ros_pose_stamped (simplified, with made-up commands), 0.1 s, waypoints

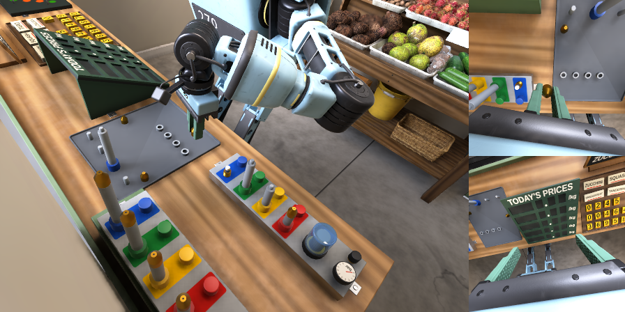R 438 -193 374, 0 0 -100, 0 -100 0, 110. L 445 309 141, 0 -1 -100, -21 -98 1, 19. Base. Camera 739 676 575, -53 -43 -73, -72 68 12
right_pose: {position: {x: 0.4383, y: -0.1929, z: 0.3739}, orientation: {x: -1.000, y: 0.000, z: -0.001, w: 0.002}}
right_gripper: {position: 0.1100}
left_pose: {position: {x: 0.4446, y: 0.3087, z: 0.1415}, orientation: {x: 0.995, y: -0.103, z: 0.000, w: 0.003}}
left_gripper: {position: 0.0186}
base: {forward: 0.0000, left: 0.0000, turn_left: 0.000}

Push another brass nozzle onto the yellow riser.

right_pose: {position: {x: 0.4383, y: -0.1929, z: 0.3739}, orientation: {x: -1.000, y: 0.000, z: 0.000, w: 0.000}}
left_pose: {position: {x: 0.4326, y: 0.3803, z: 0.1627}, orientation: {x: 0.995, y: -0.100, z: 0.001, w: 0.001}}
left_gripper: {position: 0.0105}
base: {forward: -0.0007, left: 0.0002, turn_left: 0.000}
